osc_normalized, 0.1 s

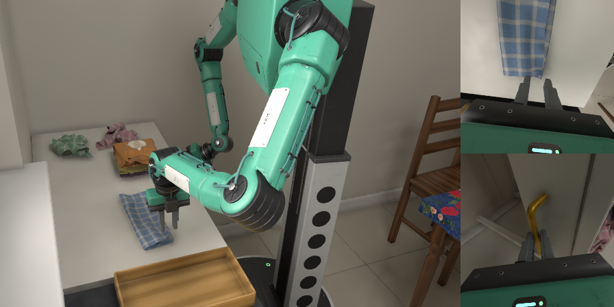R 286 -373 701, 77 -23 -60, 63 10 77, 12. L 392 158 838, -1 0 -100, -99 -15 1, 25. Base. Camera 506 1152 1633, -24 -84 -49, -97 23 7

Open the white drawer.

[-0.032, -0.005, 0.000, 0.000, 0.000, 0.000, 1.00, 0.000, 0.000, 0.000, 0.000, 0.000, 0.000, 0.54, 0.000, 0.000, 0.000]
